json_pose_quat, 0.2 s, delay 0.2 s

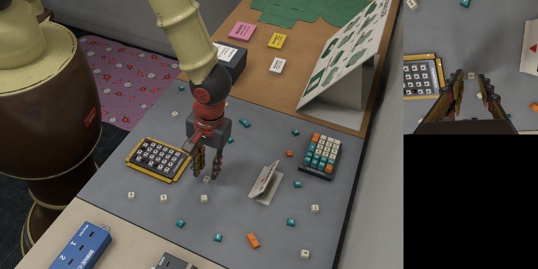R 573 -91 48, -1 0 -100, 98 -21 -1, 30. Base. Camera 708 -622 779, -18 65 -74, 96 27 0
{"arm": {"position": [0.573, -0.091, 0.048], "rotation": [0.006, -0.778, -0.629, 0.005], "gripper": 0.030}, "base": [0.000, 0.000, 0.000]}

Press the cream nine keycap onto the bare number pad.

{"arm": {"position": [0.572, -0.091, 0.044], "rotation": [0.000, -0.776, -0.631, 0.000], "gripper": 0.027}}
